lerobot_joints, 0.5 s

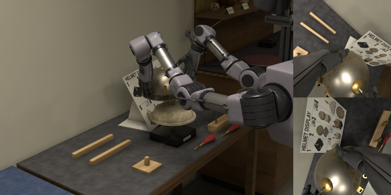R joints 75 -13 52 19 -102 110, 730 -18 1107, 18 90 -40, 25 -44 -87, 44, tips 69 88 86, 30 140 101, 5 153 103, -20 142 100, -44 119 89. L joints 75 -6 52 27 -105 103, 731 78 1108, 13 -91 -38, -28 -40 87, 43, tips 69 -88 86, 30 -140 100, 5 -152 104, -20 -142 100, -44 -119 89. Torso joints 365. Base. Camera -756 1205 1674, 76 -55 -34, -59 -81 -3
{"right_j1.pos": 74.6, "right_j2.pos": -13.5, "right_j3.pos": 52.4, "right_j4.pos": 19.5, "right_j5.pos": -102.5, "right_j6.pos": 109.6, "right_grip.pos": 45, "right_thumb_x.pos": 69.2, "right_thumb_y.pos": 87.7, "right_thumb_z.pos": 86.4, "right_index_x.pos": 29.8, "right_index_y.pos": 139.7, "right_index_z.pos": 101.2, "right_middle_x.pos": 5.0, "right_middle_y.pos": 152.8, "right_middle_z.pos": 102.9, "right_ring_x.pos": -19.8, "right_ring_y.pos": 142.1, "right_ring_z.pos": 100.5, "right_little_x.pos": -43.6, "right_little_y.pos": 119.0, "right_little_z.pos": 88.9, "left_j1.pos": 75.1, "left_j2.pos": -6.4, "left_j3.pos": 52.5, "left_j4.pos": 26.5, "left_j5.pos": -104.9, "left_j6.pos": 103.5, "left_grip.pos": 45, "left_thumb_x.pos": 69.1, "left_thumb_y.pos": -88.0, "left_thumb_z.pos": 86.3, "left_index_x.pos": 29.9, "left_index_y.pos": -140.0, "left_index_z.pos": 100.1, "left_middle_x.pos": 5.0, "left_middle_y.pos": -152.2, "left_middle_z.pos": 103.7, "left_ring_x.pos": -19.8, "left_ring_y.pos": -142.2, "left_ring_z.pos": 100.5, "left_little_x.pos": -43.6, "left_little_y.pos": -119.2, "left_little_z.pos": 88.6, "t1.pos": 365.0, "forward.pos": 0.0, "left.pos": 0.0, "turn_left.pos": 0.0}

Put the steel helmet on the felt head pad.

{"right_j1.pos": 73.1, "right_j2.pos": -9.6, "right_j3.pos": 52.9, "right_j4.pos": 32.0, "right_j5.pos": -104.5, "right_j6.pos": 100.7, "right_grip.pos": 29, "right_thumb_x.pos": 69.2, "right_thumb_y.pos": 87.8, "right_thumb_z.pos": 86.3, "right_index_x.pos": 29.7, "right_index_y.pos": 139.5, "right_index_z.pos": 101.4, "right_middle_x.pos": 5.0, "right_middle_y.pos": 119.7, "right_middle_z.pos": 126.7, "right_ring_x.pos": -16.8, "right_ring_y.pos": 113.5, "right_ring_z.pos": 120.6, "right_little_x.pos": -43.5, "right_little_y.pos": 119.6, "right_little_z.pos": 88.7, "left_j1.pos": 62.5, "left_j2.pos": -13.5, "left_j3.pos": 73.9, "left_j4.pos": 21.5, "left_j5.pos": -105.9, "left_j6.pos": 117.9, "left_grip.pos": 30, "left_thumb_x.pos": 69.2, "left_thumb_y.pos": -88.0, "left_thumb_z.pos": 86.3, "left_index_x.pos": 30.2, "left_index_y.pos": -140.0, "left_index_z.pos": 100.3, "left_middle_x.pos": 5.0, "left_middle_y.pos": -119.7, "left_middle_z.pos": 126.8, "left_ring_x.pos": -16.8, "left_ring_y.pos": -114.7, "left_ring_z.pos": 119.9, "left_little_x.pos": -43.5, "left_little_y.pos": -119.5, "left_little_z.pos": 87.8, "t1.pos": 365.1, "forward.pos": 0.0, "left.pos": -0.1, "turn_left.pos": 0.0}
